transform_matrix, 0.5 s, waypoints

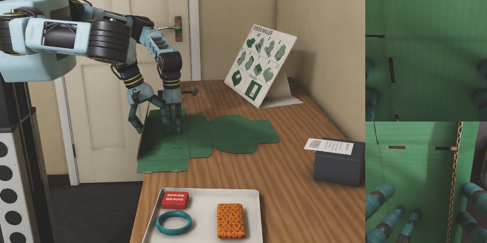R 375 -50 71, 33 1 -94, -94 -3 -33, 70, tips 19 -41 131, 19 46 131, -19 44 131, -19 -40 131. L 433 86 14, 1 0 -100, 4 -100 0, 112, tips 18 66 131, 19 -66 131, -19 -67 131, -19 66 131. Base. Camera 530 -1318 534, -4 94 -34, 100 3 -5
right matrix: 0.037 -0.942 0.334 0.375 -0.999 -0.034 0.015 -0.050 -0.003 -0.334 -0.943 0.071; gripper: 0.070; thumb: 0.019 -0.041 0.131; index: 0.019 0.046 0.131; middle: -0.019 0.044 0.131; ring: -0.019 -0.040 0.131
left matrix: 0.999 0.035 0.006 0.433 0.035 -0.999 0.001 0.086 0.006 -0.001 -1.000 0.014; gripper: 0.112; thumb: 0.018 0.066 0.131; index: 0.019 -0.066 0.131; middle: -0.019 -0.067 0.131; ring: -0.019 0.066 0.131
base: 0.000 0.000 0.000

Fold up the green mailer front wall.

right matrix: 0.037 -0.978 0.204 0.337 -0.999 -0.036 0.007 -0.051 0.001 -0.204 -0.979 0.078; gripper: 0.066; index: 0.019 0.041 0.131; middle: -0.019 0.042 0.131; ring: -0.019 -0.041 0.131
left matrix: 1.000 0.025 0.004 0.432 0.025 -1.000 -0.003 0.087 0.004 0.003 -1.000 0.006; gripper: 0.102; thumb: 0.018 0.064 0.132; index: 0.019 -0.061 0.133; middle: -0.019 -0.061 0.133; ring: -0.019 0.062 0.133
